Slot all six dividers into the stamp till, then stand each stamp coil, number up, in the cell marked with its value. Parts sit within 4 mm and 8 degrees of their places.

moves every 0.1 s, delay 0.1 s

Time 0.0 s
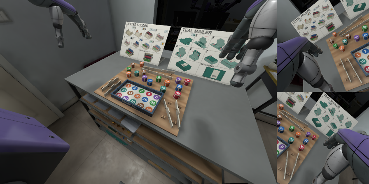C545 R548524292500600500544500590096t515488623i521606624m504606625r487607622e602492234 L441527344500600500457500410096t515512623i521394624m504394625r487393622e387522281

hold
Lm500502500
Li498500500m500519499r500511501
Li496500500m500544485r500542494
Li495500500m502555462r502563467
Lm502541456r503551448
Li498500500m502518469r503523456
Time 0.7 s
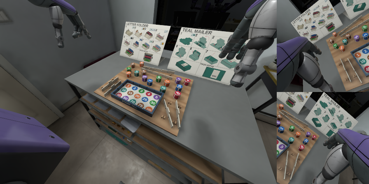C545 R548524292500600500544500590096t515488623i521606624m504606625r487607622e602492234 L441527344500600500457500410076t515512623i517395624m505448599r488450603e387522281

hold
Lm500501494r500500492
Lm500500495r500500496
Rm500498500
Ri498500500m500481499r500489501
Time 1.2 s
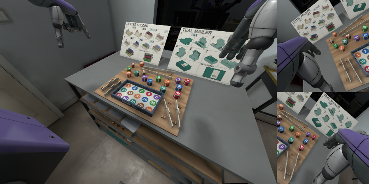C545 R548524292500600500544500590096t515488623i521606624m504606625r487607622e602492234 L441527344500600500457500410072t515512623i515395624m506457575r490460567e387522281

Ri496500500m500456485r500458494
Ri495500500m502445462r502437467
Rm502459456r503449447
Ri498500500m502482469r502478457
Rr501496479
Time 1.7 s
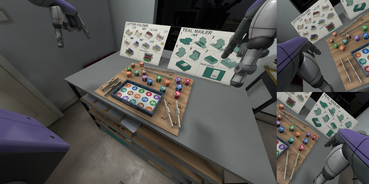C545 R548524292500600500544500590072t515488623i516604624m506545585r490540580e602492234 L441527344500600500457500410072t515512623i515395624m506457574r490460567e387522281

Rm500499494r500499493
Ri500499500m500500495r500500495
Rt500506501i500494501 Lt500494501i500505501
R500501500t500511501i500489501 L500501500t500489501i500511501
Rt500512501i500485501 Lt500488501i500512501
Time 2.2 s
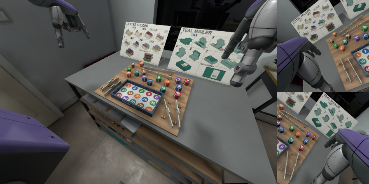C545 R548524292500600500544500590066t515491624i516601625m506543574r490540566e602492234 L441527344500600500457500410067t515509624i516398625m506457574r490460567e387522281

Rt500513500i500486500 Lt500487500i500513500
Rt500513500i500487500 Lt500487500i500513500
Rt500513500i500487500 Lt500487500i500513500
Rt500513500i500488500 Lt500487500i500513500
Rt500511500i500488500 Lt500488500i500512500
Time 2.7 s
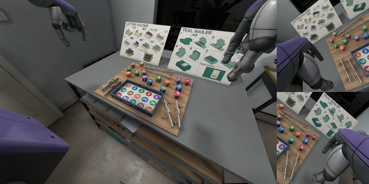C545 R548524292500600500544500590032t515513624i516577625m506543574r490540566e602492234 L441527344500600500457500410033t515487624i516421625m506457574r490460567e387523281

Rt500509500i500488500 Lt500490500i500512500 B500502500
Rt500509500i500490500 Lt500492500i500511500 B501505499
Rt500509500i499495500 Lt500491500i500504500 B501510498
Rt500501500 Lt500495500i500505500 B502516497
Rt500504499i500493499m500500499r500500498 Lt500496500 B502521497
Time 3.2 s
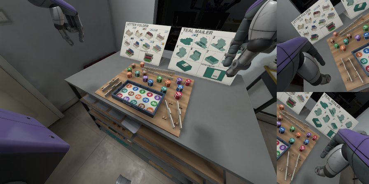C545 R548524292500600500544500590013t515526624i515565625m506543574r490540566e602492233 L441527344500600500457500410014t515474625i516434625m506457574r490460567e388523280

Rt500502500i500499500m500500501r500501500 Lt500499500i500501500 B502524497
Ri500498500m500500501 Lt500494499i500506499m500500499r500499498 B503527496
Rt500499500i500502500r500500501 Lt500498500i499500500m500500501r500500499 B504531495
Rt500501500 Lt500497499i500504499m500499500 B504533494
Rt500502500 Lt500501500i500498500m500500501r500500501 B504535494
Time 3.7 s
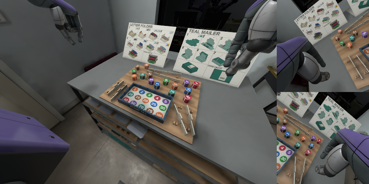C545 R548524292500600500544500590010t515527624i516562625m506543574r490541566e603492233 L441527344500600500457500410007t515469624i515438625m506457574r490460565e388523280

Rt500503500 B504536495
B504537494
B504537494
B504536494
B503535495
